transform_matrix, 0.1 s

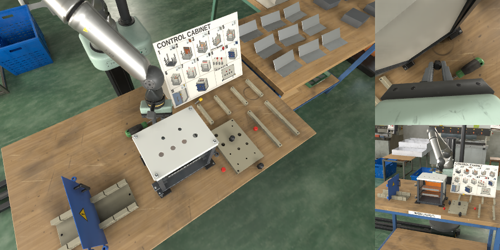R 586 13 90, 23 -12 -96, -46 -89 0, 19. Base. Camera 935 -81 750, -40 26 -88, 52 86 2
matrix: 0.854 -0.464 0.235 0.586 -0.448 -0.886 -0.121 0.013 0.264 -0.002 -0.964 0.090; gripper: 0.019
base: 0.000 0.000 0.000

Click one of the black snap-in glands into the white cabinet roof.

matrix: 0.873 -0.432 0.227 0.591 -0.417 -0.902 -0.115 0.011 0.255 0.006 -0.967 0.139; gripper: 0.000
